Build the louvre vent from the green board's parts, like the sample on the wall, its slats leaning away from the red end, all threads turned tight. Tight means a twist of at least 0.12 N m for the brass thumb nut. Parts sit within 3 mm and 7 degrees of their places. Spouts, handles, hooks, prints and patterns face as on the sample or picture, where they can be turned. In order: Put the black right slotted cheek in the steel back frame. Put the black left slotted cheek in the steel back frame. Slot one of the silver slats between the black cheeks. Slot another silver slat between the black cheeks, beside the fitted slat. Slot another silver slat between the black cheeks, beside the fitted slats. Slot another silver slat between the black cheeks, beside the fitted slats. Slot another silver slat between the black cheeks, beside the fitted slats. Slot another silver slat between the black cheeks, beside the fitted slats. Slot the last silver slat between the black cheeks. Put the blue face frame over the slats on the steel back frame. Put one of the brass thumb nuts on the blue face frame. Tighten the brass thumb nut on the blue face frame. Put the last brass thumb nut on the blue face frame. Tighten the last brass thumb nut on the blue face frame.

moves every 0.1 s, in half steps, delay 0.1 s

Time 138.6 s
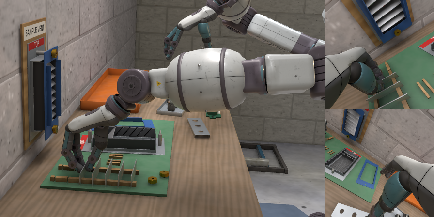C516 R527564650499600500400499502119t521486652i530630654m506630655e582540757 L457618532493600500600507495000t521452653i530434655m506433654e597547502

Li500508497m500504499
hold
hold
L500482500
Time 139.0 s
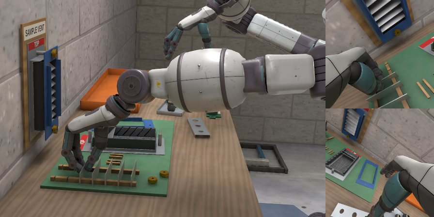C516 R527564650499600500400499502119t521486652i530630654m506630655e582540757 L457618532493600500600507495000t521451652i530434654m506433654e597547502

L500462503
L505436512500500503500
L512428523499498507500
L525444554497498516500
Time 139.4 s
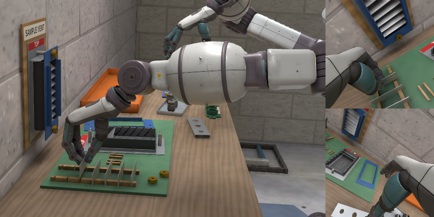C516 R527565650500600500400500502119t521486652i530630654m506630655e582540757 L457608533491600500599509495000t521452652i530434654m506433655e599542502

L538474584497496524500e540472479
L546494599498496530500e537486476
L546502599498496530500e524500481
L546504599498498530500e509516487
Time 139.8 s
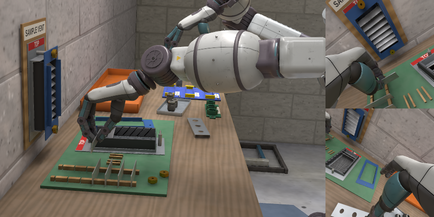C516 R527564650499600500400499502119t521486652i530630654m506630655e582540757 L466602553470595496595530498000t521452652i530434654m506433655e606538498

L545504600498496530500e499530489
L545502600496496531500e489528498
L542502601496496531500e476526509
L541502599498496533500e466528518
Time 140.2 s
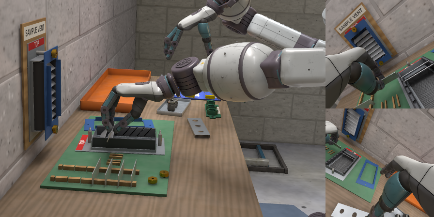C516 R527564650499600500400499502119t521486652i530630654m506630655e582540757 L474602575448585493586552499000t521452652i530434654m506433655e604544497

L541504596496496531500e457524528
L534510580497496524500e457520531
L523518559497496519500
L512528532498498511500
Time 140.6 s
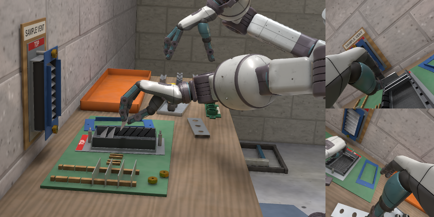C516 R527565650499600500400499502119t521486652i530630654m506630655e582540757 L481603593433574490574567500000t521452652i530434654m506433655e595548503

L505530515
L502522501
L500508500
L500502500500500500500
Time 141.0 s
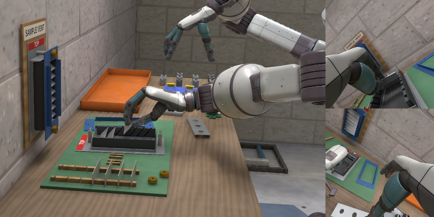C516 R527564650499600500400499502119t521486652i530630654m506630655e582540757 L482607595431572490572569500000t521452652i530434654m506433655e593551504

hold
hold
L497502500500498503500
L495504503499494504500
